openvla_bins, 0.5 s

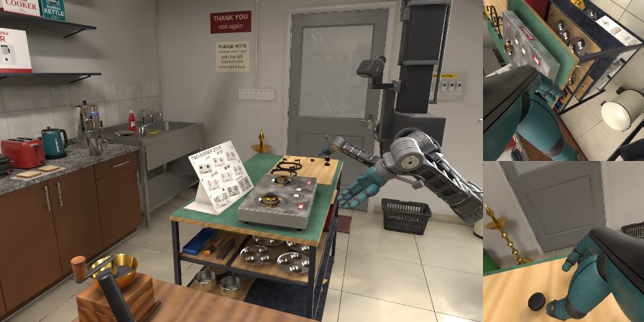R 576 -49 2353, -59 51 63, 62 -21 76, 32, tips 15 14 125, 15 79 125, 6 44 75, -10 40 65. L 333 135 1003, -75 66 1, -12 -13 -98, 96, tips 15 12 123, 21 -106 124, 4 -106 125, -13 -107 122. Base. Camera 1496, 0 -97 -26

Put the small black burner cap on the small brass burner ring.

101 146 149 128 128 128 86 128 128 128 128 128 128 128 128 128 128 128 128 128 128 128 128 128 128 255 128 128 128 128 128 128 128 128 128 128 128 128 128 128 128
